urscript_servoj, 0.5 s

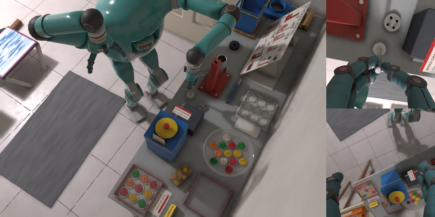R joints 24 142 40 88 -35 114 128, 336 -283 448, 0 0 -100, 0 100 0, 126, tips 0 -75 146, 12 74 147, -12 74 147. L joints 119 50 -75 100 -79 92 20, 481 52 138, 0 0 -100, 55 -84 0, 1, tips 0 9 146, 12 -10 147, -12 -8 148. Torso joints 394. Base. Camera 1050 -473 1440, -37 23 -90, 57 82 -2
servoj([0.4154, 2.4731, 0.7003, 1.5299, -0.6043, 1.9960, 2.2302]) # right
rq_move(0) # right
set_thumb([0.000, -0.075, 0.146]) # right
set_index([0.012, 0.074, 0.147]) # right
set_middle([-0.012, 0.074, 0.147]) # right
servoj([2.0702, 0.8690, -1.3004, 1.7490, -1.3839, 1.6030, 0.3527]) # left
rq_move(253) # left
set_thumb([0.000, 0.009, 0.146]) # left
set_index([0.012, -0.010, 0.147]) # left
set_middle([-0.012, -0.008, 0.148]) # left
set_torso([0.394])
set_base([0.000, 0.000, 0.0000])

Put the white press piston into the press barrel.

servoj([2.0854, 0.8715, -1.2902, 1.7414, -1.3683, 1.6200, 0.3495]) # left
rq_move(255) # left
set_thumb([0.000, 0.001, 0.142]) # left
set_index([0.012, -0.005, 0.144]) # left
set_middle([-0.012, 0.000, 0.144]) # left
